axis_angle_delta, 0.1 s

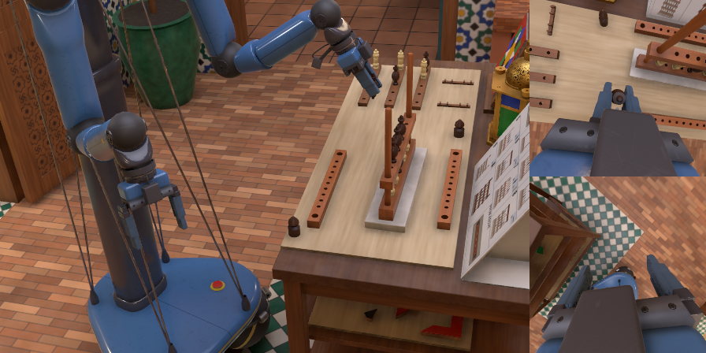R 416 -358 968, 27 -11 -96, -39 -92 0, 94. L 565 312 1017, 50 15 -85, 28 -96 -1, 22. Base. Camera 1334 -1190 1890, -50 66 -55, 83 56 -8

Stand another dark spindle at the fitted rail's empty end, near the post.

right position: 0.0 0.0 0.0
left position: 2.6 -4.5 1.1; rotation: -0.48 0.49 -0.72 0.7; gripper: 0.0
base: 0.0 0.0 0.0
